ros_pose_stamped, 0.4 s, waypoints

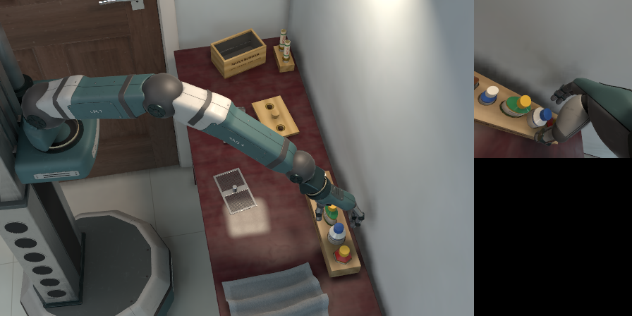R 764 -256 902, -3 -10 -99, 97 -22 -1, 71, tips 15 5 124, 21 90 125, 4 93 125. Base. Camera 429 -1009 2255, 6 58 -81, 99 -10 0
pose: {position: {x: 0.7638, y: -0.2563, z: 0.9024}, orientation: {x: 0.781, y: 0.622, z: -0.042, w: 0.030}}
gripper: {position: 0.0714}
thumb: {thumb_x: 0.0151, thumb_y: 0.0051, thumb_z: 0.1245}
index: {index_x: 0.0212, index_y: 0.0904, index_z: 0.1254}
middle: {middle_x: 0.0041, middle_y: 0.0927, middle_z: 0.1250}
base: {forward: 0.0000, left: 0.0000, turn_left: 0.000}

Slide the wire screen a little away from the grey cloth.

pose: {position: {x: 0.6934, y: -0.1998, z: 0.8980}, orientation: {x: 0.785, y: 0.619, z: -0.027, w: 0.018}}
gripper: {position: 0.0417}
thumb: {thumb_x: 0.0150, thumb_y: 0.0173, thumb_z: 0.1244}
index: {index_x: 0.0211, index_y: 0.0766, index_z: 0.1254}
middle: {middle_x: 0.0042, middle_y: 0.0780, middle_z: 0.1250}
